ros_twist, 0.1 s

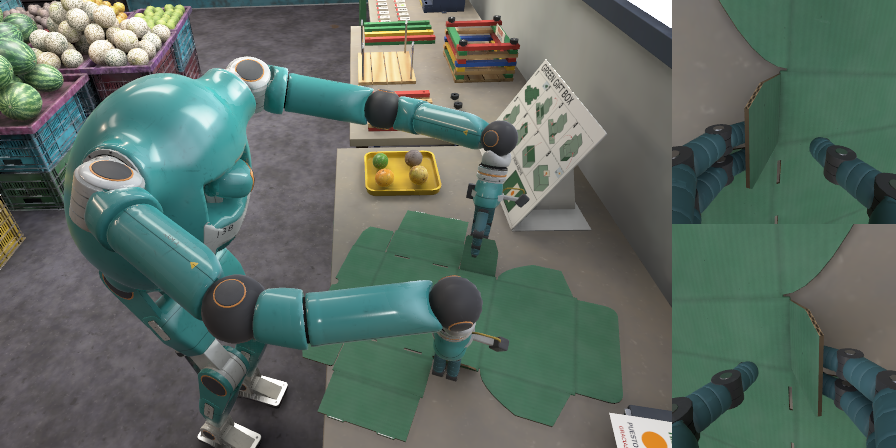R 660 -144 64, 0 38 -92, 1 -92 -38, 40, tips 0 -29 145, 12 28 146, -12 28 147. L 656 147 65, 0 -38 -92, 1 -92 38, 40, tips 0 29 146, 12 -28 147, -12 -28 147. Base. Camera 697 -707 790, -31 71 -63, 93 37 -4

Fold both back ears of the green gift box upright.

right_twist: {linear: {x: -0.001, y: 0.102, z: 0.026}, angular: {x: 0.03, y: 0.02, z: 0.00}}
right_gripper: {position: 0.039}
right_thumb: {thumb_x: 0.000, thumb_y: 0.000, thumb_z: 0.000}
right_index: {index_x: 0.000, index_y: 0.000, index_z: 0.000}
right_middle: {middle_x: 0.000, middle_y: 0.000, middle_z: 0.000}
left_twist: {linear: {x: -0.001, y: -0.105, z: 0.029}, angular: {x: -0.03, y: -0.02, z: 0.00}}
left_gripper: {position: 0.039}
left_thumb: {thumb_x: 0.000, thumb_y: 0.000, thumb_z: 0.000}
left_index: {index_x: 0.000, index_y: 0.000, index_z: 0.000}
left_middle: {middle_x: 0.000, middle_y: 0.000, middle_z: 0.000}
cmd_vel: {linear: {x: 0.000, y: 0.000}, angular: {z: 0.00}}
